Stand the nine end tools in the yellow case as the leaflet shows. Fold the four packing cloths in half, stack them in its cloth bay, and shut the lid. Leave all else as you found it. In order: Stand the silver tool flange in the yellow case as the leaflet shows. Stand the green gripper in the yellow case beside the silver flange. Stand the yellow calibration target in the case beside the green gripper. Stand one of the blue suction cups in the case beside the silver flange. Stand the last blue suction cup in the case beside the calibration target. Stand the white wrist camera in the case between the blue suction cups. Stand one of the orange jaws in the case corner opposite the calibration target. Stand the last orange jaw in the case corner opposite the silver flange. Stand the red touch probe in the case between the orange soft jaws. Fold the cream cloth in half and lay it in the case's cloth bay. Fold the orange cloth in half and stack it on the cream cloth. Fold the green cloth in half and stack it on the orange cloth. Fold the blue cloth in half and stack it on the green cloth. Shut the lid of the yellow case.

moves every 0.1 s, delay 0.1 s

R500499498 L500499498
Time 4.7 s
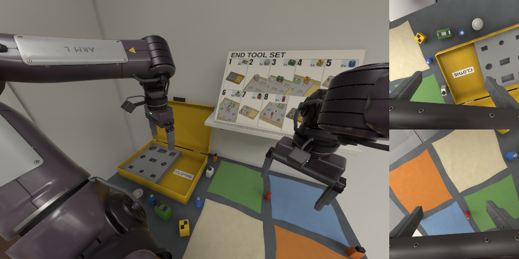C530 R563577304500600500433500574110e557493219 L473569347500600500433500575110e425502289 E548529

E492510
E473536
E449568
E430594
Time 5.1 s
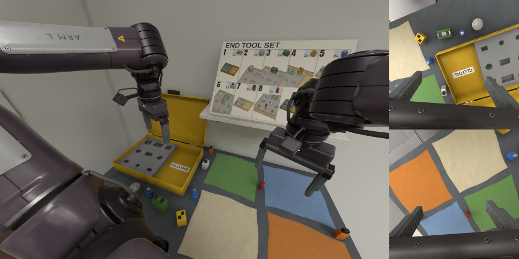C532 R560575306500600500431500572110e558492221 L469568346500600500431500572110e423501286 E546532

E423603
E432592
E454562
hold
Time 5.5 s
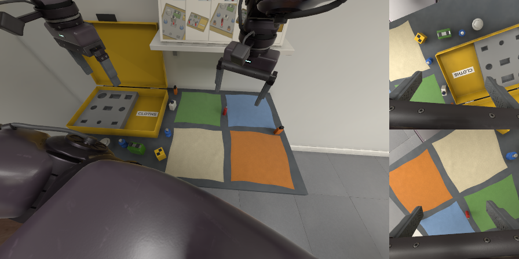C558 R531566325500600500411500545110e556483245 L432558333500600500411500545110e408492262 E527558

hold
hold
hold
hold
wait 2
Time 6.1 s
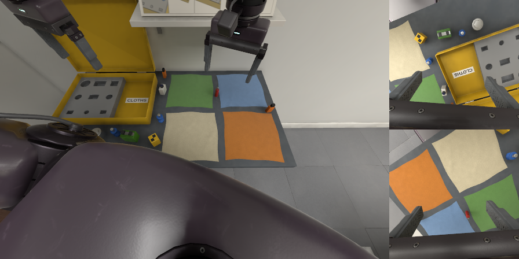C562 R526565328500600500409500540110e556482249 L426557331500600500409500540110e406490258 E524562

B499505504
B495516512
B491529521
B488539528
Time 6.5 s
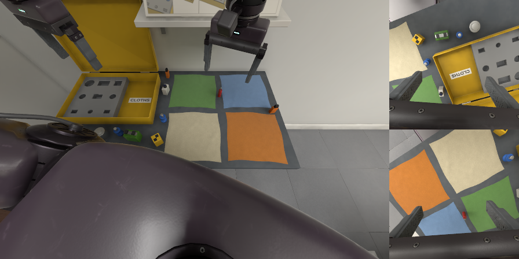C562 R525565328499600500409499540110e555482248 L425557331499600500409499540110e406490258 E524562

B487545533
B486547534
B487545532
B489538528
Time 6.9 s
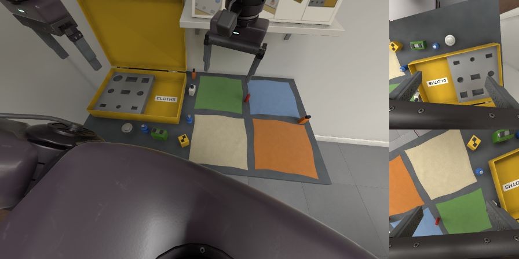C562 R526565328501600500409501540110e559482247 L426557330500600500409501540110e410490258 E524562

B492528521
L504498498 B495515512
hold
hold
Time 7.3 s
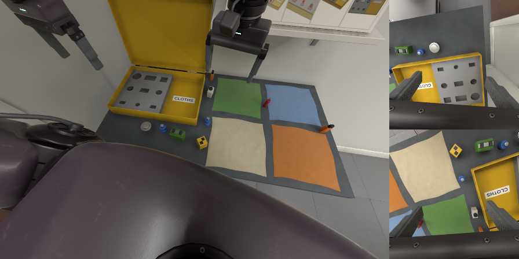C562 R527565328501600500409501540110e558482248 L427557330501600500409501540110e408490258 E524562

hold
hold
hold
hold
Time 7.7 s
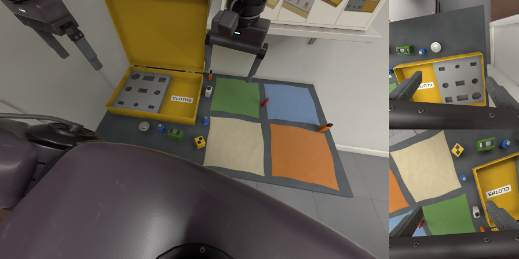C562 R526565328500600500409500540110e555482249 L426557331500600500409500540110e405490258 E524562

hold
hold
hold
hold
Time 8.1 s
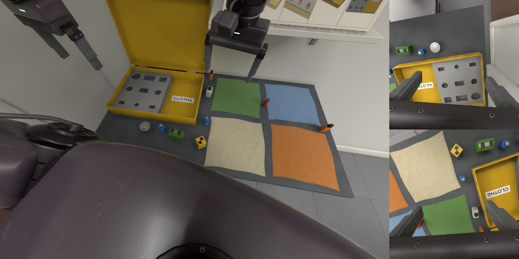C562 R526565328500600500409500540110e556482249 L426557331500600500409500540110e406490258 E524562

R500497499 L500497499
R499491499e499493502 L500491499e500492502
R500484498e499484502 L500484498e499484502
R501480498e499480502 L501480498e499480502
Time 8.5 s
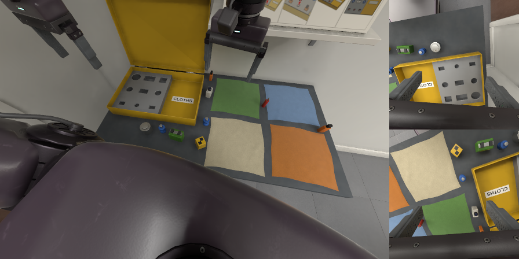C562 R526564328500600500409500540110e556483248 L426557331500600500409500540110e407491258 E524562

R501482498e499483502 L501482498e499482502
R501489499e499490503 L501488499e500488502
L500496499
hold
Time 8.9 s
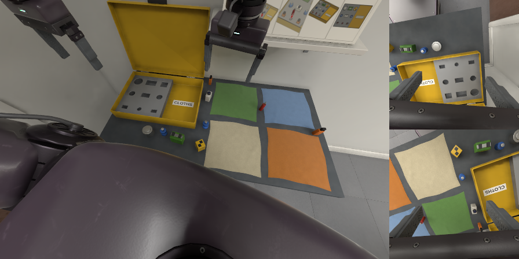C562 R526565328500600500409500540110e556482249 L426557331500600500409500540110e406490258 E524562

hold
hold
hold
E499492
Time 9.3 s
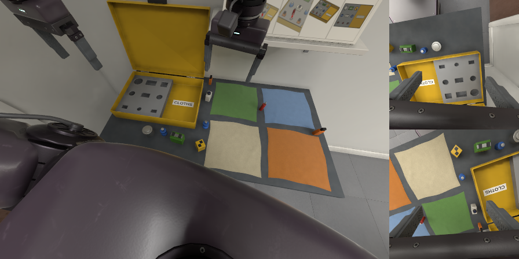C562 R526565328500600500409500540110e556482249 L426557331500600500409500540110e406490258 E524562

E496471
E494447
E492435
E493444
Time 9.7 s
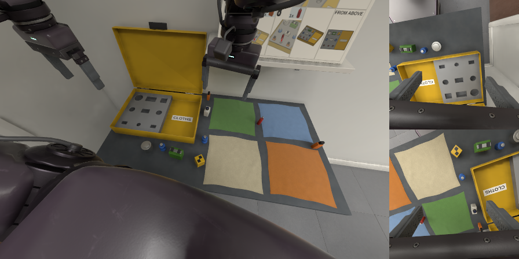C554 R524567326500600500408500539110e555484247 L424560327500600500408500539110e406493254 E523554

hold
hold
hold
hold
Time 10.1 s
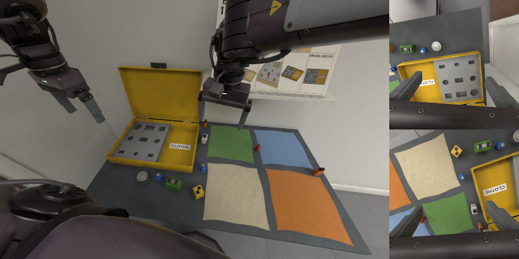C545 R522570325500600500407500537110e555487247 L422563324500600500407500537110e405496250 E522545

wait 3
R504501497500502500460 L502501498500501500465
R509503495500505500460 L504503498
R515505493500509500460 L506505497500502500500
R519507492500511500500 L507507497500504500500
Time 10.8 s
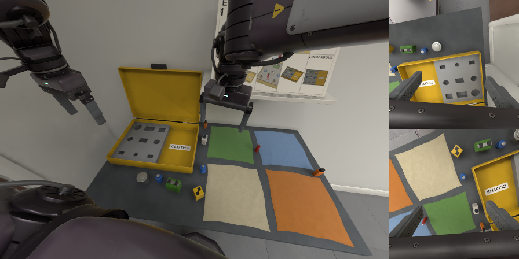C545 R524571324500600500408500540110e556487246 L423564324500600500407500538110e405496250 E522545

R523508491500514500500 L508509497501504500500
R525509490500516500460 L508510497501504500500
R526510490501516500461 L508511496500504500500
R526511490501516500500e523503499 L508511496500505500500
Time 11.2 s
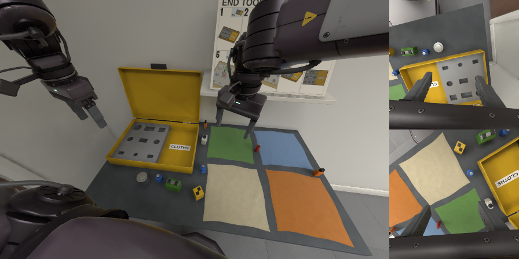C545 R532574321500600500417500556082e563486244 L426567323500600500409500542075e402498251 E522545

R526511490500516500500e527506503 L508511496500505500500
R526510491500516500500e528508505 L509512497500504500500
R526510492500516500500e527509504 L508512497500504500500
R526510492500516500500e526510503 L508512496500504500500
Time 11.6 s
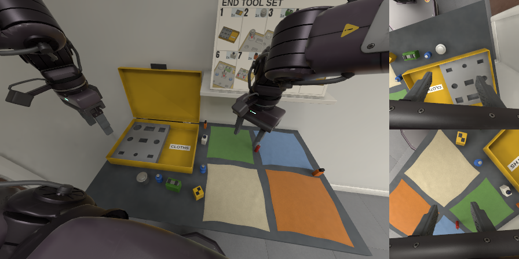C545 R545580317500600500436500576050e575489244 L430573322500600500413500549075e400501252 E522545

R526510492500516500500e525511502 L507511496501504500500
R526510492500516500500e526513502 L507511497501504500500
R526510493500516500500e523512501 L507512497500504500500
R526510494500516500500e521512501 L507512497500504500500
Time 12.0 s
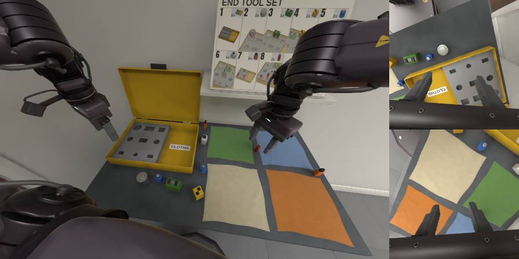C545 R556585314500600500456500590050e587493244 L433579321500600500416500555075e397503254 E522545

R526510495500516500500e522514501 L507512496500504500500
R526510495500516500500e520513500 L507512496500504500500
R526510495500516499500e519514499 L506512497500504500500
R526511495500516499500e519516500 L506513497500503500500
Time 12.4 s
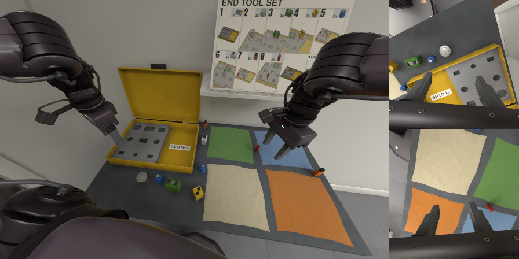C545 R567589313499600500480500598050e597499244 L435585320500600500420500560075e396505256 E522545

R526511496500516500500 L506513497500503500500
R526510496500516500500 L506512497500504500500
R526510495500517500500 L505512497501504500500
R526510496500517500500 L505513496501503500500
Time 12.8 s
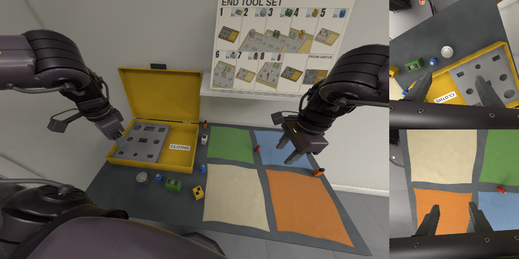C545 R579594311500600500505500600050e605504242 L438591319500600500423500564075e394507259 E522545

R526510497500516500500 L505513496500503500500
R526510497500516500500 L504513497500503500500
R526510497500516500500 L504513497500503500500
R525510496500516500500 L504513497500503500500
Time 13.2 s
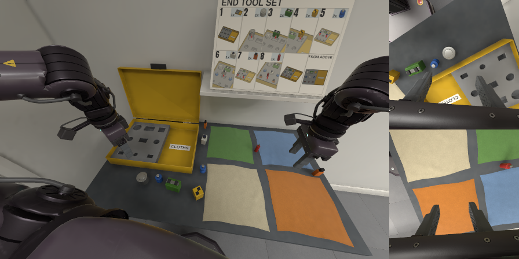C545 R590599310500600500530500595050e610509240 L440597319500600500426500568075e393509262 E522545

R525510497501516499500 L504513498500503500500
R525510497501516499500e513516498 L503513497500503500500
R525510497500516500500 L503514497501503500500
R526511497500516500500 L503514498501503500500
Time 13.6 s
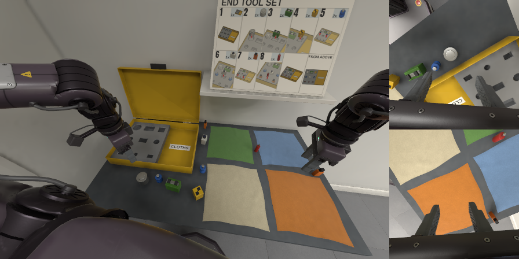C545 R601604309500600500552500585050e615514238 L441603318500600500430500571075e392511266 E522545

R525510498500516500500 L502514498500503500500
R524510498500516500500 L501513497500503500500
R525510499500516500500 L501513497500502500500
R525510500500516500500 L501513498500502500500
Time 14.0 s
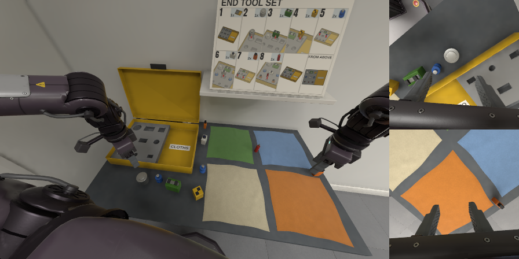C545 R611608309499600500570500572050e618519237 L442609317500600500433500574075e391513269 E522545

R525510502500516499500 L501514498500503500500
R524510503500516499500 L501514498e501503509
R524509504500516500500 L501514497500502500500e501503509
R524509504501516500500 L500514497500502500500e500505510
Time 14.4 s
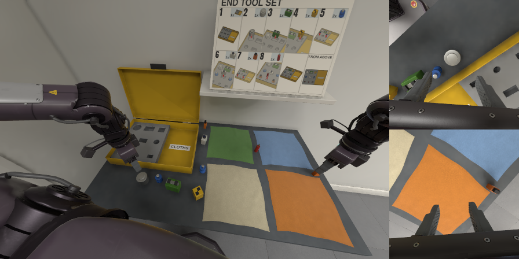C545 R623613310500600500587500550050e620523238 L443616317500600500435500576075e391515273 E522545

R524510505501516500500e503515509 L501514498500502500500
R525510506500516500500e502517511 L500513498501502500500
R524510506500516500500e499514515 L500513498501502500500
R523509507500515499500e496510515 L500513498
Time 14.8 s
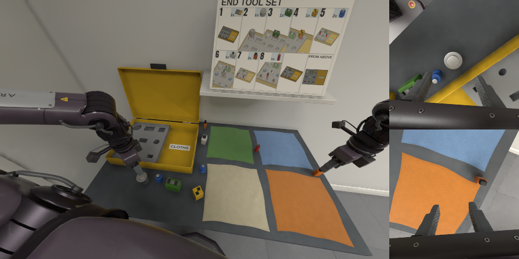C545 R634618313499600500596501527050e621529242 L443622316500600500438500578075e391517276 E522545

R520508506500513499500 L500512498500501500500
R516506505500511500500 L499509498500501500500
R511504503501508500500 L499506499
R507502501501505500500 L499503499500501500500
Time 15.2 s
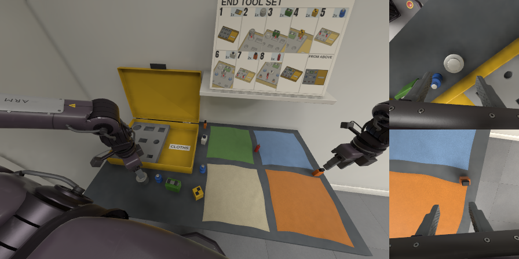C545 R643622316499600500600501506050e619533247 L443628316500600500439500580075e391520279 E522545

L499501498
hold
R500500499500500499500
hold
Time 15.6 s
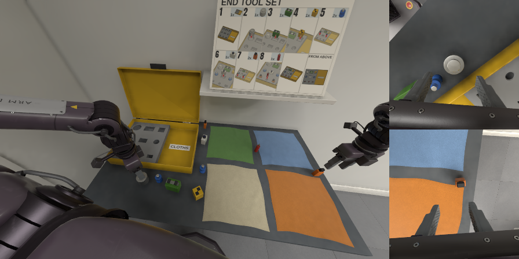C545 R645623316499600500600501502050e619534248 L443629316500600500440500580075e390520280 E522545

hold
R499499499
hold
R499498498
R499498498 L499499498
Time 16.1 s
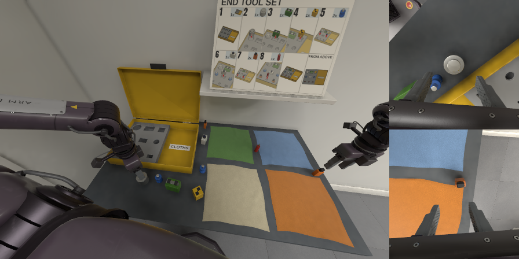C545 R645623316500600500600500502050e619534248 L443629316500600500440500580075e390520280 E522545

hold
hold
hold
L499503498500500500495
L498508498
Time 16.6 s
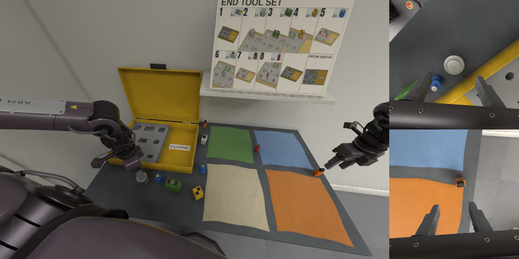C545 R645622316500600500600500502050e619533248 L443629315500600500440500580075e390520280 E522545

L498514498
L498518497
L498522497
L498523498
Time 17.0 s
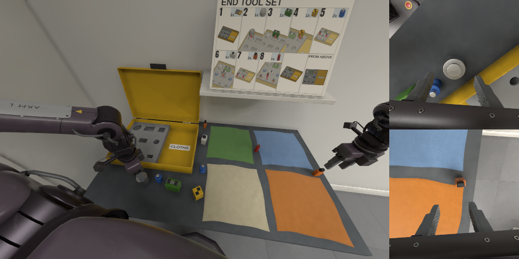C545 R645622316500600500600500502050e619533248 L443635315500600500440500580070e390524283 E522545

L499521499
L499517499
L499512499
L500507499
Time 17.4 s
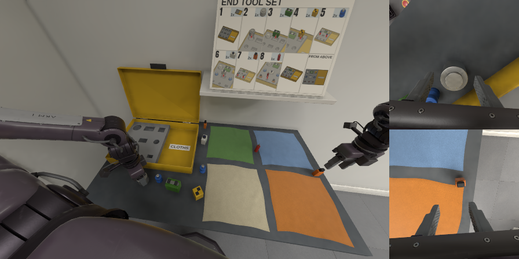C545 R645622316500600500600500502050e619533248 L442643315500600500440500580070e388532286 E522545

L500503499
hold
hold
L499499499501500500460
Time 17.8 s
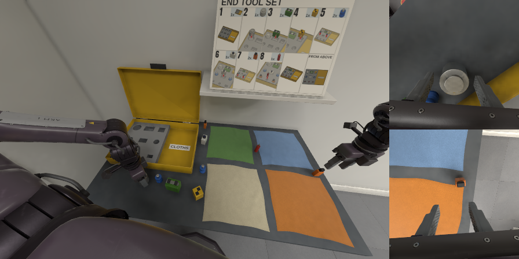C545 R645622316500600500600500502050e619533248 L442646315500600500440500580070e388534287 E522545

L499499499501500500460
L499499498500500500460
hold
L499499499500500500460
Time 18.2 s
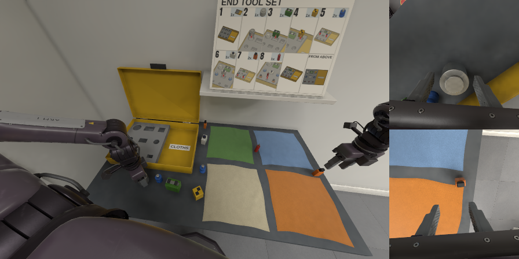C545 R645622316500600500600500502050e619533248 L442646315500600500440500580061e388534287 E522545

L499499499500500500460
L500499499500500500490
L500499499500500500490
L499499499500500500490
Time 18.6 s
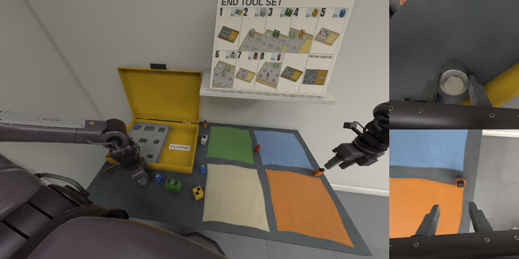C545 R645622316500600500600500502050e619533248 L442646315500600500440500580047e388534287 E522545

hold
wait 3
L499493499
L499486499
L500478499
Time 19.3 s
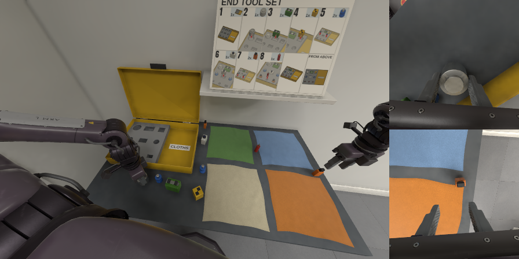C545 R645622316500600500600500502050e619533248 L442645315500600500440500580047e388533287 E522545

L500471498
L499464500e506470485
L497461502e506470481
L496461508e505477482
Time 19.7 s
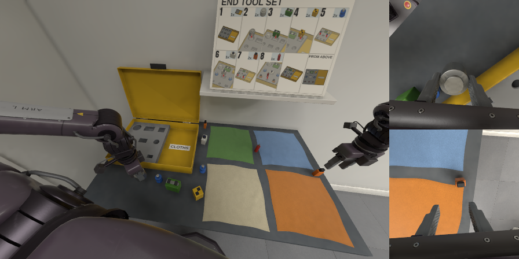C545 R645622316500600500600500502050e619533248 L442633315500600500440500580047e390522281 E522545

L495463514e504483486
R499499499 L493467519e505487492
L492470523e504489496
L491474527501500499500e507492502
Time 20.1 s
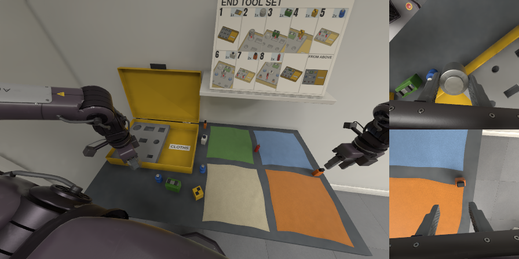C545 R645622316500600500600500502050e619533248 L440618321500600500440500580047e392514274 E522545

L491478529
L491483527
L492489523
L494493516
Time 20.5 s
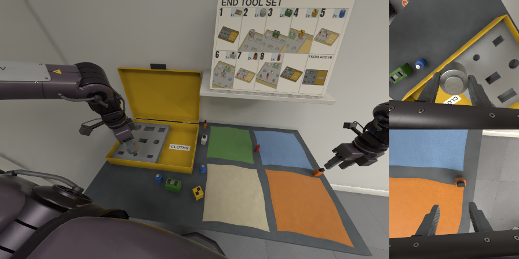C545 R645623316500600500600500502050e619533248 L436608333501600500440500580047e395511275 E522545

L497495509
L498497504
hold
hold
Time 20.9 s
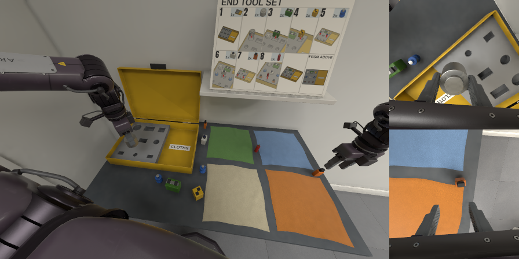C545 R645622316500600500600500502050e619533247 L435606338501600500440500580047e397510278 E522545

hold
hold
L498498499500499500500
L494497501500497500500
L490496503501496500500
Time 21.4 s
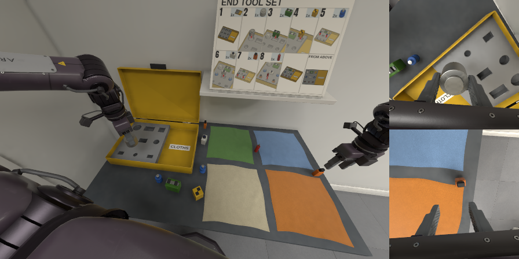C545 R645622316500600500600500502050e619533247 L434606339501600500440500580047e397510278 E522545

L486495505501495499500e495505498
L482495506501494498500e492509497
L480496506502493498500e491512497
L480497506502493499500e489515497
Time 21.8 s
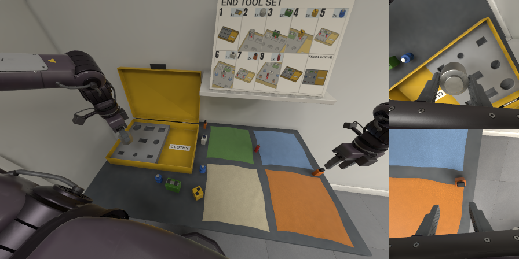C545 R645623316500600500600500502050e619533247 L427605342503600502433500574047e394512276 E522545

L480499506502493499500e488519499
L482501505502494499500e486523499
L484503504502495499500e487526501
L487504503502495498500e488527501
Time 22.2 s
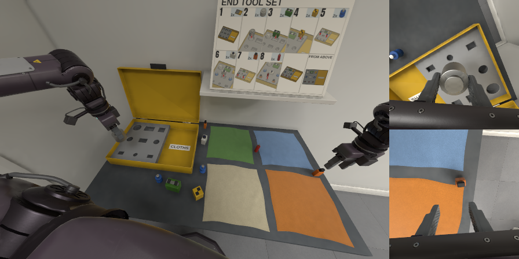C545 R645622316500600500600500502050e619533247 L420605345504600505426500568047e388520273 E522545

L490505503502496498500e490526502
L493505503502497499500e491527503
L494506502e492528504
L496506503501498499500e495523505
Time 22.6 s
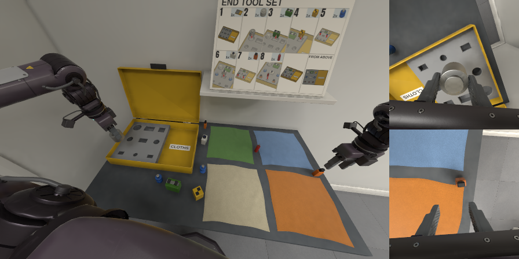C545 R645622316500600500600500502050e620533248 L415608347507599508422500563047e383531273 E522545

L498507504502498499500e496521504
L499509505502499499500e496522504
L501510506502500498500e497522505
L502510506502500498500e499518506
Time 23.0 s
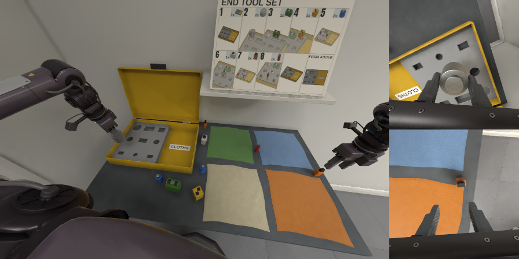C545 R645622316500600500600500502050e620533248 L414612349508599510421500561047e381540274 E522545

L504508506502501499500e499517506
L505507506502502499500e500516507
L506505507502502499500e500513507
L506505507502502499500e501512509
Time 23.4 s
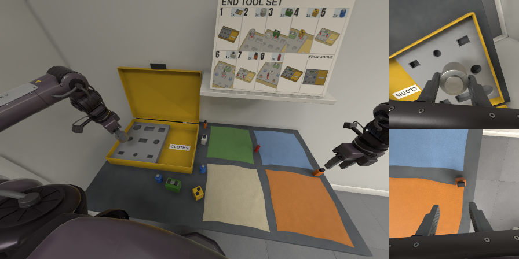C545 R645622316500600500600500502050e620533247 L415616352511599513422500562047e381547275 E522545

L509506509502503498500e501512510
L510505511503504498500e503509511
L510504511503504498500e504507512
L510502511502504498500e504506513
